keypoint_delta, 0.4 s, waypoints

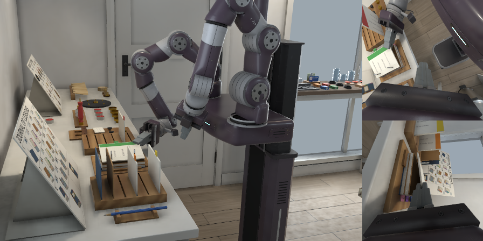R -149 500 1373, -48 13 -87, 5 -98 -17, 3. L 24 420 1253, -18 85 49, 89 36 -28, 0. Base. Camera 1426, 1 28 96, 100 -3 0

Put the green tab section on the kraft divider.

R501501500498514502500487497 L500500501504501498496498501 B500500500
